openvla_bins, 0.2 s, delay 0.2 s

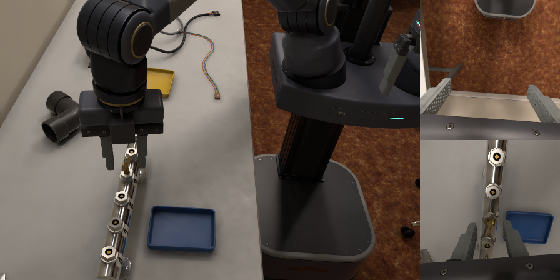R -131 31 636, -9 72 69, 98 -5 18, 37. L 335 -80 640, -9 72 69, 100 8 4, 110. Camera 591, 9 -72 -69

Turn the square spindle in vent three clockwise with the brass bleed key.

128 128 128 135 71 73 86 128 128 128 128 128 128 255
